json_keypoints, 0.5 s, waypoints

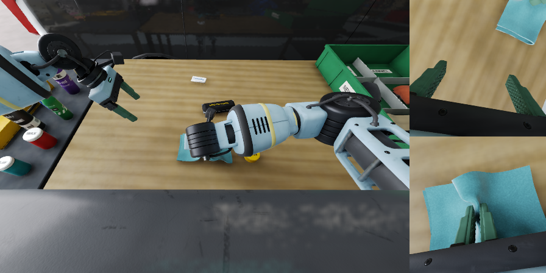R 430 3 45, 46 -1 -89, -2 -100 0, 9. L 514 241 151, 6 -42 -91, -99 -16 1, 93. Base. Head 0 58. Camera 164 0 518, 53 0 -85, 0 -100 0
{"right": {"points": [375.4, 3.9, 151.4, 430.5, 16.9, 44.7, 429.9, -11.8, 44.7]}, "left": {"points": [507.4, 291.0, 259.7, 458.5, 232.0, 151.4, 570.3, 250.1, 150.2]}, "base": [0.0, 0.0, 0.000], "head": [0.002, 1.010]}

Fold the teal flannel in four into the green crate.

{"right": {"points": [378.8, 3.9, 204.8, 433.7, 14.8, 97.9, 433.2, -9.8, 98.0]}, "left": {"points": [507.3, 291.0, 259.2, 458.4, 232.0, 150.9, 570.1, 250.1, 149.7]}, "base": [0.0, -0.1, 0.000]}
